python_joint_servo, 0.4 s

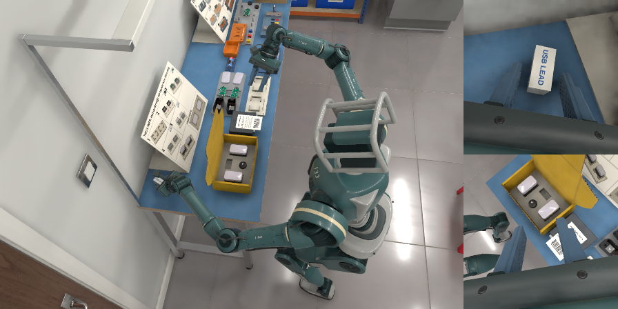R joints 105 52 -70 87 -56 90 -34, 477 -188 352, 11 63 -77, 99 -17 0, 40. L joints 64 28 -60 59 -134 49 22, 736 231 29, 71 -10 -70, -13 -99 0, 48. Torso joints 312. Base. Camera -3 700 1480, 31 -43 -85, -88 -48 -8
right.servo_j([1.839, 0.909, -1.219, 1.515, -0.981, 1.579, -0.590])
right.gripper.move(0.040)
left.servo_j([1.120, 0.490, -1.046, 1.029, -2.333, 0.852, 0.390])
left.gripper.move(0.048)
torso.move(0.312)
base.move(0.000, 0.000, 0.000)

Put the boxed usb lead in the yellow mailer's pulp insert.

left.servo_j([1.120, 0.491, -1.046, 1.030, -2.332, 0.852, 0.389])
left.gripper.move(0.002)
